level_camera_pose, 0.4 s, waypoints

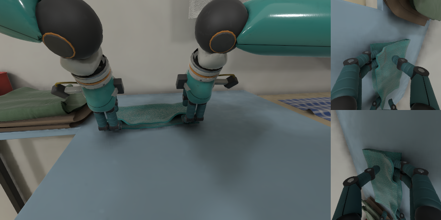R 61 162 391, -8 79 61, 10 61 -78, 26, tips 0 -22 145, 12 21 147, -12 21 147. L -131 166 359, -6 79 61, -11 -62 78, 26, tips 0 22 145, 12 -21 146, -12 -21 146. Base. Head -8 23. Camera 980, 0 39 92, 100 0 0
R515540348492579561510561422026t500500500i500500500m500500500 L467541340494579561489438578026t500500500i500500500m500500500 B500500500 E500500

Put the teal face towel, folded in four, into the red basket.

R515540346492579561510561422024t500501500i500499500m500499500 L467541338494579561489438578025t500499500i500501500m500501500
